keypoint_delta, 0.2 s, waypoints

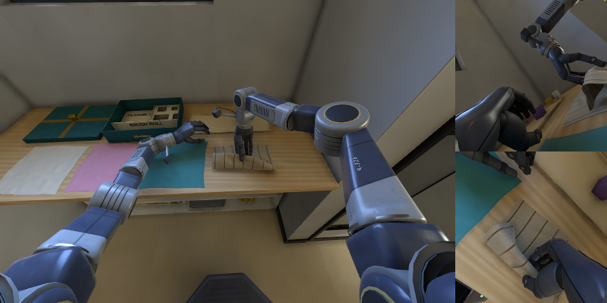R 54 531 443, 7 69 -72, -7 72 69, 11, tips 15 35 124, 21 61 125, 4 61 125, -13 56 122, -28 58 109. L -104 533 575, 72 58 39, -51 82 -27, 30, tips 15 -25 124, 21 -69 125, 4 -69 125, -12 -70 121, -28 -72 109. Base. Camera 1417, 0 74 67, 100 0 0

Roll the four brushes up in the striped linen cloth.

R495501502510504505511494495t500505499i500498499m500499500r500500500l500500500 L500500500497504499502496501t500500500i500501500m500500500l500500500 B500500500
